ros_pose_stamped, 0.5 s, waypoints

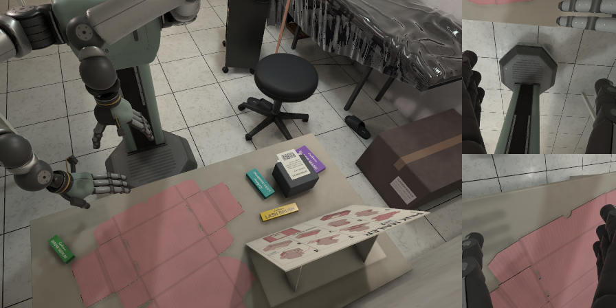R 557 -174 86, -8 45 -89, 5 89 45, 126, tips 0 -75 145, 23 74 147, 0 74 147, -23 74 147. L 481 -68 237, 0 0 -100, 0 -100 0, 126, tips 0 76 145, 23 -74 147, 0 -74 147, -23 -74 147. Base. Camera 1057 -25 898, -51 28 -81, 39 92 7
right_pose: {position: {x: 0.5567, y: -0.1741, z: 0.0860}, orientation: {x: -0.014, y: -0.972, z: -0.231, w: 0.043}}
right_gripper: {position: 0.1261}
right_thumb: {thumb_x: 0.0000, thumb_y: -0.0753, thumb_z: 0.1451}
right_index: {index_x: 0.0230, index_y: 0.0736, index_z: 0.1467}
right_middle: {middle_x: 0.0000, middle_y: 0.0736, middle_z: 0.1467}
right_ring: {ring_x: -0.0230, ring_y: 0.0736, ring_z: 0.1467}
left_pose: {position: {x: 0.4810, y: -0.0682, z: 0.2374}, orientation: {x: -1.000, y: 0.000, z: 0.001, w: 0.001}}
left_gripper: {position: 0.1261}
left_thumb: {thumb_x: 0.0000, thumb_y: 0.0757, thumb_z: 0.1449}
left_index: {index_x: 0.0230, index_y: -0.0740, index_z: 0.1466}
left_middle: {middle_x: 0.0000, middle_y: -0.0740, middle_z: 0.1466}
left_ring: {ring_x: -0.0230, ring_y: -0.0740, ring_z: 0.1466}
base: {forward: 0.0000, left: 0.0000, turn_left: 0.000}

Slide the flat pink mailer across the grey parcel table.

right_pose: {position: {x: 0.6965, y: -0.1149, z: 0.0631}, orientation: {x: 0.091, y: -0.990, z: -0.073, w: -0.073}}
left_pose: {position: {x: 0.5122, y: -0.0413, z: 0.2334}, orientation: {x: -0.956, y: -0.292, z: -0.001, w: 0.002}}
base: {forward: 0.0001, left: 0.0002, turn_left: 0.000}
